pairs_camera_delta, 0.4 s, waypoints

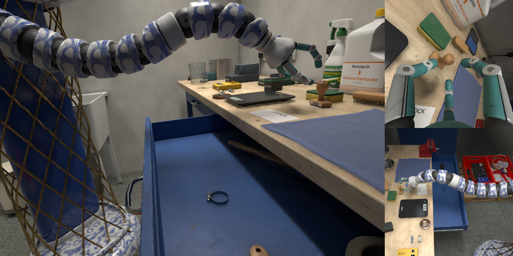R 341 -157 601, 83 54 14, 24 -12 -96, 53, tips 0 -34 147, 30 18 146, -30 17 146. Camera 319, -8 -95 -32

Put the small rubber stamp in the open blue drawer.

position x=+41 y=+26 z=+6 rotation rx=+0.1 ry=+0.0 rz=+0.0 grip=-3 thumb thumb_x=+0 thumb_y=+1 thumb_z=+0 index index_x=-1 index_y=-1 index_z=+0 middle middle_x=+2 middle_y=-1 middle_z=+0
